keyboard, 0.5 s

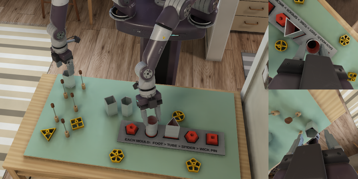R -330 1042 1023, 0 100 0, -76 0 65, 76. L 73 1055 733, 15 90 -40, -93 -1 -37, 48. Base. Camera 2018, 0 76 65, 100 0 0

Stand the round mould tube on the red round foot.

R> d5 f13 s1 L> r1 s1 z16
